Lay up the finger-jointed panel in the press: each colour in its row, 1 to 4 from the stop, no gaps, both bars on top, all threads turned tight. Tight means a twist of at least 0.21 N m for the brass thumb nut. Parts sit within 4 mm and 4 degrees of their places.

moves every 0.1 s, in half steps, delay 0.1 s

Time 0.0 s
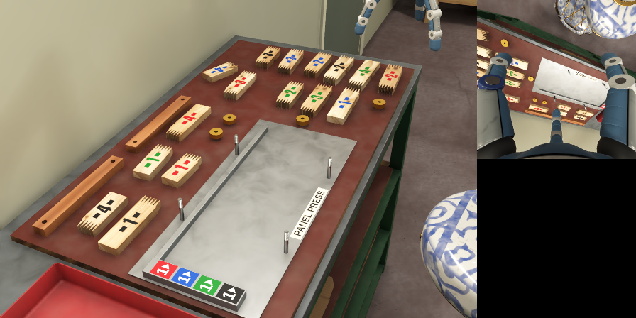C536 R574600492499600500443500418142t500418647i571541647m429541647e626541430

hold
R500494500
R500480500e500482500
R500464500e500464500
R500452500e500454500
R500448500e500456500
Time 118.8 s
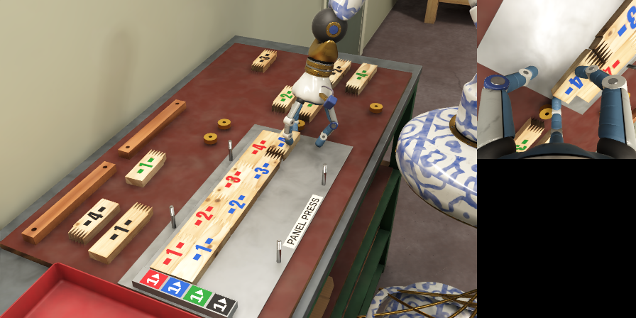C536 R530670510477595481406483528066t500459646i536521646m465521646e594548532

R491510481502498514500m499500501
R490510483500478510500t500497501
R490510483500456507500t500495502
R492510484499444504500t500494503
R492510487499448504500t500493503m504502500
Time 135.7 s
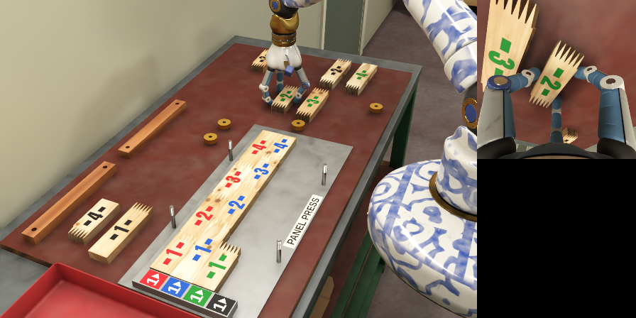C536 R523673562500600501410499543059t500463646i532519646m468519646e574577508

Ri501500500
Rt500501500i499499500m501499500
Rt500506499i495497499m505497499
R500494500t500507499i493496498m506496498
R500470500
R500442500t500507499i495496499m506495499e509478494
R500422500m505495499
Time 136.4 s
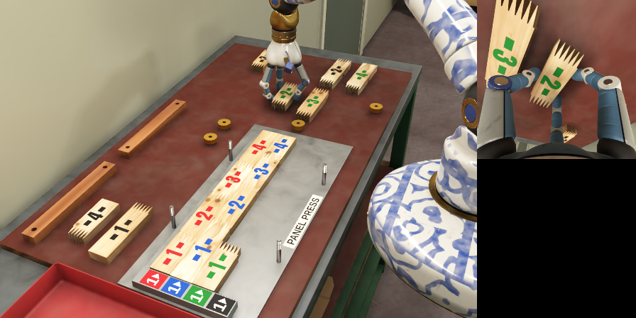C536 R523669562500600501410499543054t500464646i529517646m471518646e575576507

R500420500
R500446500i497496499
hold
R500498500
hold
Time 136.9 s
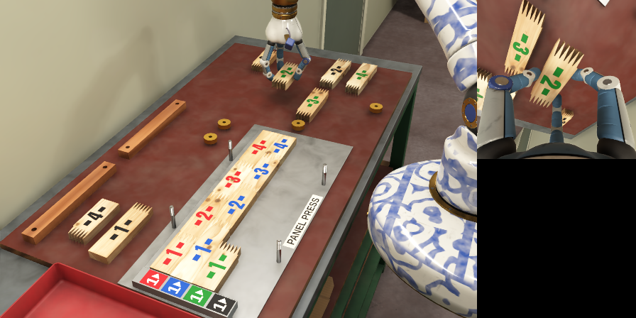C536 R523656562500600501410499543053t500464647i529517646m471518646e576570505

hold
hold
R493500455
R484500407m504494498
R481496377
R479498373498502499500
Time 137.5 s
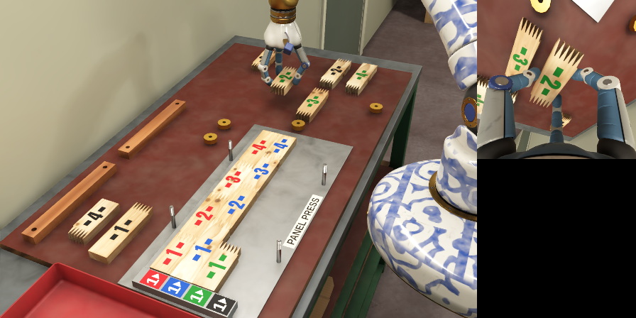C536 R522656556500600501410499543053t500464647i529517646m471518646e577563501

R479498370e497446453
R477498369e495452452
R477498369e489456450
R477498369e485460449
R477498369e483464448
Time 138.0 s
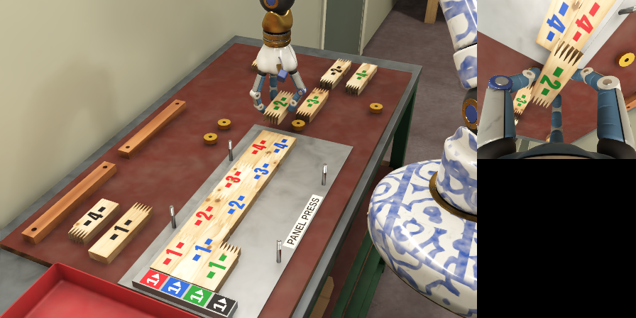C536 R516656520500600501410499544053t500464647i529517646m471517646e576549488

R477498369e481470449
R477498369498502499500e479474450
R479498370
R479498370i498496499m503494499
R477498372497500500500
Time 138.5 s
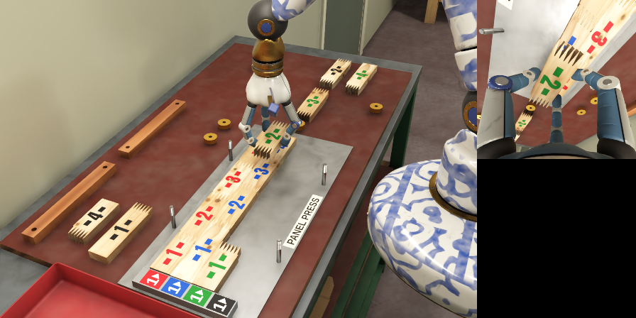C536 R510655489500600501411500545053t500464647i529517646m471517646e571541474

R477498372
R477498372
R477498372
R478504377e463504466
R485532412497502500500e456518482
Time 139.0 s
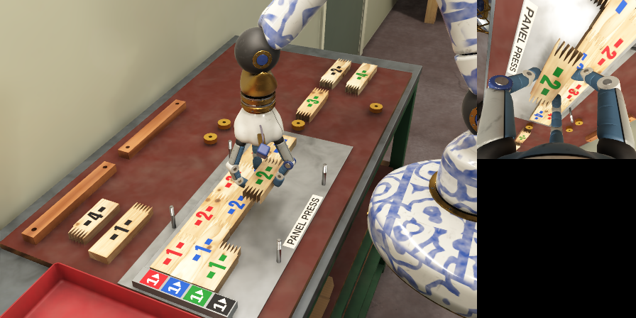C536 R504655452500600500411500545053t500463647i529517646m471517646e563538460

R493558452e448528497
R497564483t500507498i499496500m504495499e455530504
R499552494e465526504
R501542498e473520503
R502534501e479516502
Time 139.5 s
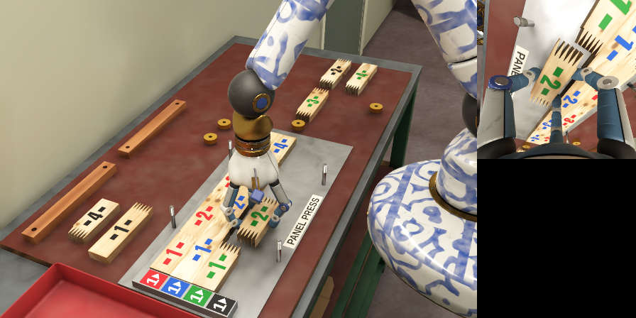C536 R501667439500600499411501546054t500463647i529517646m471517646e551544458

R500520500e487510501
Re496504499
hold
hold
R502500501503500502500t500504499i499498499m502497499
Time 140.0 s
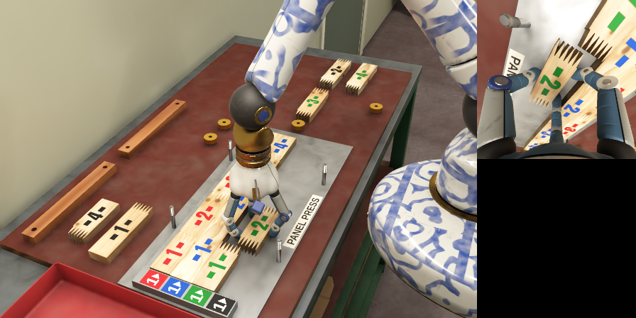C536 R501672439500600499411500546053t500463647i529517646m471517646e549546459

R502498501504500508500t500499500i499500500m501500500
R501494498510498517500i501500500m499500500
R503490500514498525500t500499500i502501500m498501500
R504488498515498526500t500498500i503501500m497501500
R502490497512500524500
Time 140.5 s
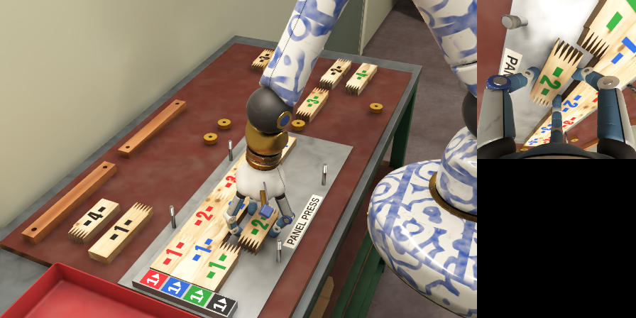C536 R501671439487599507412485545057t500461647i530518646m470518646e551541451

R493492502509500519500
R482494507507500515500i502501500m498501500
R476496512505500511500t500501500
R476496512506500509500
R486496509
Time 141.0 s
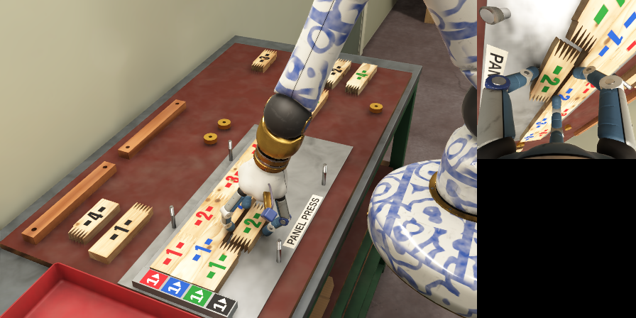C536 R498669441473595513415470543061t500460647i533519646m467519646e554538439

R493498502
hold
hold
R517496507490492497500t500498500i503502500m497501500
R534494515480484493500
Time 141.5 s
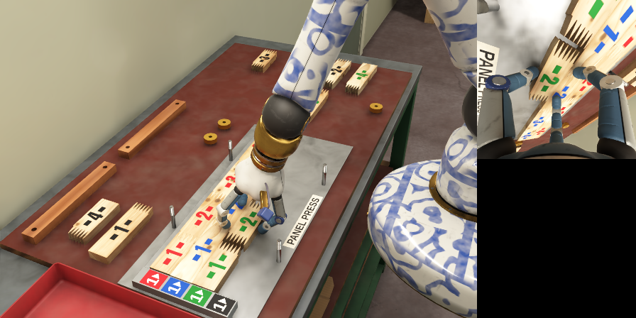C536 R497669441472595514415468542062t500460647i533519646m467520646e553538437

R546490522473478490500
R547490520470476490500m499501500
R543488519470476493500e559516630
R538492516474478495500e554524609
R524506508482486497500e529526576
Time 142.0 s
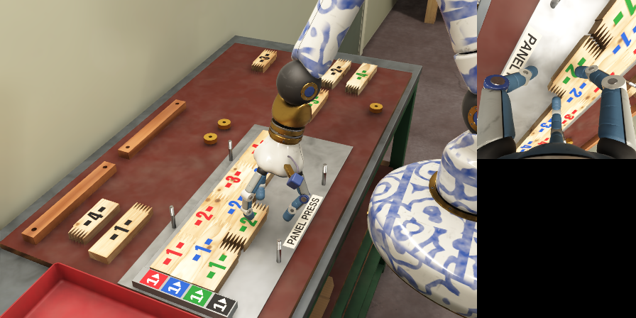C536 R507666445478597490407482532067t500458647i536521646m464521646e565538464

R511524505
R499528494499500504500
R493520485502502511500
R494510481502502514500
R491510481501500516500
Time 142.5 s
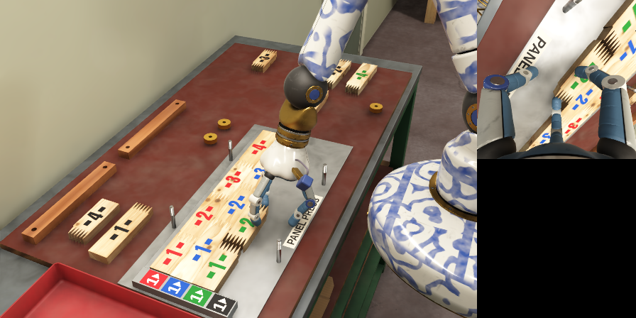C536 R510670444475595482406481528066t500460646i536521646m464521646e565542471

R489510482499482512500
R490510483500460507500t500495502
R492510487499448504500t500493503
R492510487499446504500t500492503
R493510490499462504500t500491503
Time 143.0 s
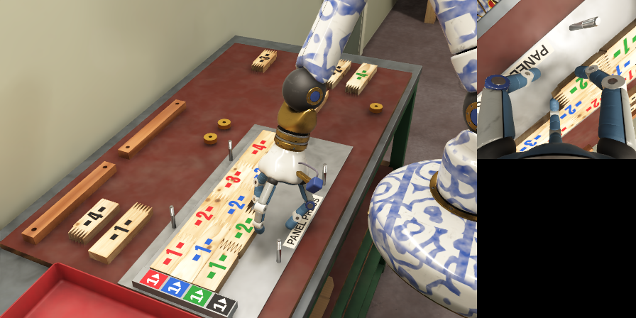C536 R509670440478594475403477502066t500463645i536521646m459518646e565545477

R494510495499482504500t500490503m506502501
Rt500489503m508503501
Rt500489503m510504501
R496512499t500488502m511506500
R495510506498510503500t500487502m512506500
R498508516499526502500m513507500
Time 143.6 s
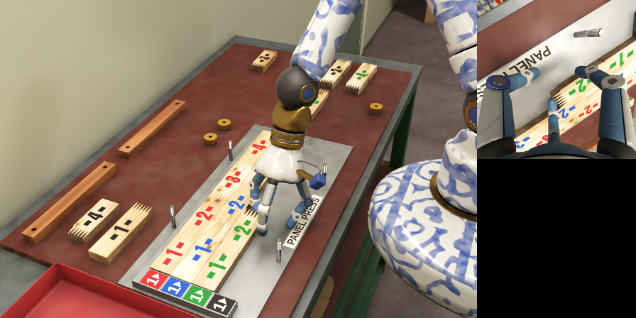C536 R509670439480594472403477491068t500462646i536521646m457515646e566549483

R499506522497536500500t500487502m512507500
R501502526497538500500t500487502m509508499
R503500527497538500500t500487502m505506500
R504496525497538500500m496500500
R504468518500526500500m493496501
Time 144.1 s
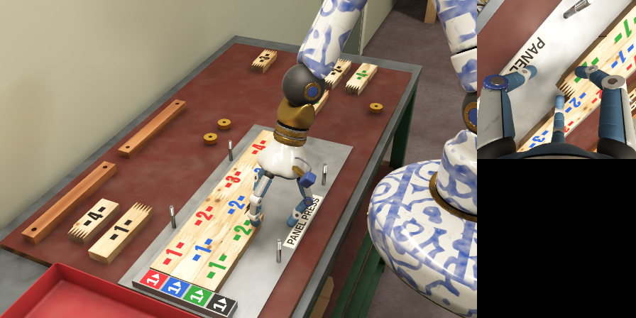C536 R508670444474594477405479521067t500455647i536521646m471525646e567544477

R503434512t500496500
R512426538502504497500t500506499m496498500
R522444581502504494500t500509499e587500537
R530470614504504491500t500508499e577514547
R536490630505506489500t500505499
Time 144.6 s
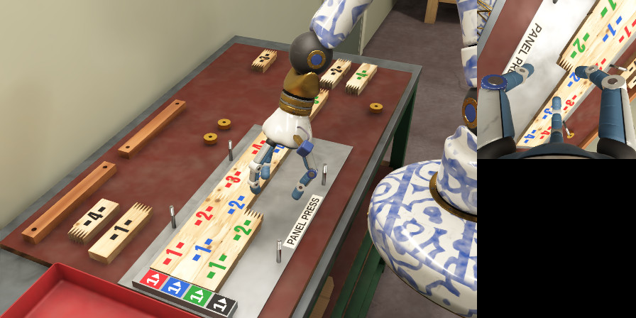C536 R511657454474595481408481534071t500453648i536521646m464521647e583539478

R536500633507506488500
R537502636507506488500
R537502636507506488500
R538504637508506489500e525526533
R538504637508506489500e520528534
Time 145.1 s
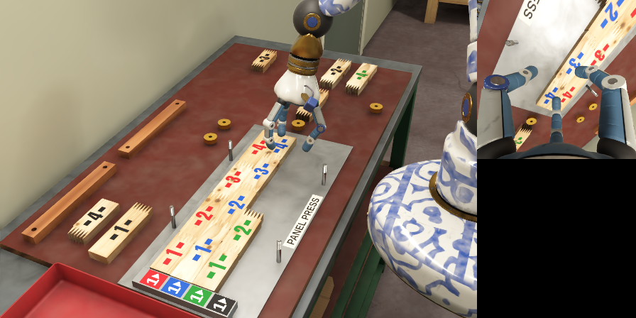C536 R521656488482597486408489537068t500458647i536521646m463521647e595545488

R538504637509508487500e512530531
R537504636509508487500
R538504634509506487500
R538504634508506489500
R538504634508506489500e493542537
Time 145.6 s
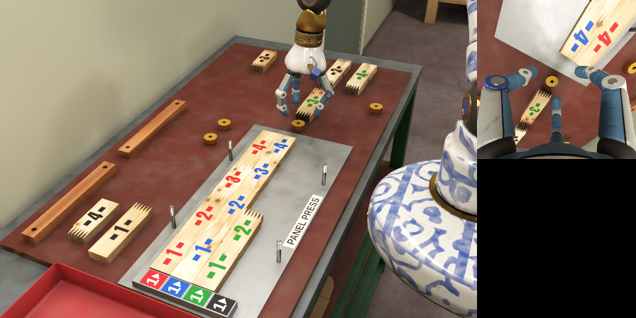C536 R531657524492599493409495542068t500458647i536521646m463521647e598553496

R534502629510506490500e491544536
R532504615510506490500e485542531
R522502575508504493500e486528519
R508502533e492512507
R502500507e497502500
